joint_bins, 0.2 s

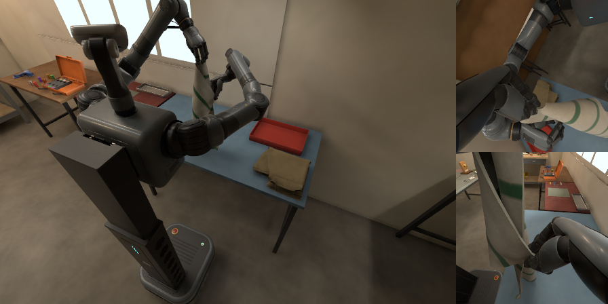R joints 78 43 -55 72 124 -89 -17, 563 -43 403, -56 4 -83, 23 97 -11, 0, tips 16 36 125, 24 52 125, 6 50 125, -13 47 121. L joints 83 37 -25 90 112 -102 -44, 510 -3 602, 18 -11 -98, 50 87 0, 0, tips 12 -39 123, 23 -45 123, 6 -51 126, -13 -48 121. Torso joints 783. Base. Camera -324 -508 965, 66 28 -70, 40 -92 1

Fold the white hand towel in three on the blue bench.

128 128 128 128 128 128 128 0 128 128 128 128 128 128 128 128 128 128 128 128 128 128 128 128 128 128 128 0 128 128 128 128 128 128 128 128 128 128 128 128 128 128 128 128
